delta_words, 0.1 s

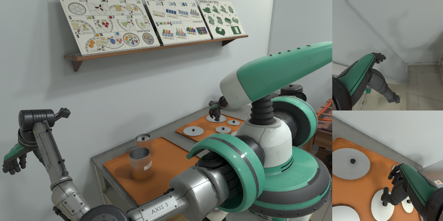R 290 583 1217, -2 100 3, -34 -3 94, 15, tips 17 26 106, 17 68 108, 7 44 74, -10 40 66, -22 39 59. L -436 371 492, 0 100 0, 95 1 -31, 96, tips 15 21 118, 21 -114 119, 4 -115 120, -12 -115 117, -28 -112 97. Base. Camera 664, -3 37 93, 100 7 0

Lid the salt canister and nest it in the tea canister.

R right 49 down 8 away 23 cw 3t500500501i500500500m500500500r500500499l500500499 L right 0 close 1t500500500i500500500m500500501r500500500l500499500 B500500500
